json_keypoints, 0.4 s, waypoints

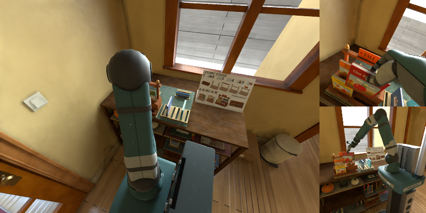R 345 -509 322, 41 -9 -91, 0 -100 10, 2, tips 15 34 124, 16 57 126, 6 45 63. Base. Head -70 47. Camera -32 98 843, 23 -64 -73, -94 -34 0
{"arm": {"points": [295.6, -498.7, 431.0, 345.0, -498.2, 321.0, 345.0, -520.5, 323.2], "thumb": [15.0, 33.8, 124.2], "index": [15.8, 57.3, 125.8], "middle": [6.5, 44.9, 62.7]}, "base": [0.0, 0.0, 0.000], "head": [-1.220, 0.820]}

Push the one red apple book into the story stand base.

{"arm": {"points": [234.5, -463.0, 390.8, 279.5, -479.4, 280.3, 279.2, -498.9, 284.9], "thumb": [16.9, 48.4, 119.5], "index": [17.8, 42.5, 120.7], "middle": [6.5, 45.0, 62.7]}, "base": [0.3, 0.0, 0.000]}
